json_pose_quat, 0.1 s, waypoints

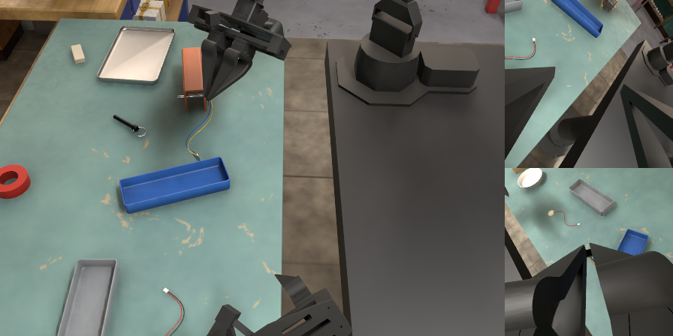R 390 -101 219, 37 66 -66, 87 -49 0, 5. L 315 189 161, 19 -82 -54, -81 -44 38, 66. Camera 305 460 678, 3 -67 -74, -100 -5 0
{"right": {"position": [0.390, -0.101, 0.219], "rotation": [0.208, -0.787, -0.458, -0.358], "gripper": 0.005}, "left": {"position": [0.315, 0.189, 0.161], "rotation": [0.378, 0.794, -0.371, 0.299], "gripper": 0.066}}

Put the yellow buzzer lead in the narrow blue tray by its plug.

{"right": {"position": [0.397, -0.121, 0.219], "rotation": [0.218, -0.780, -0.471, -0.351], "gripper": 0.000}, "left": {"rotation": [0.380, 0.794, -0.368, 0.300]}}
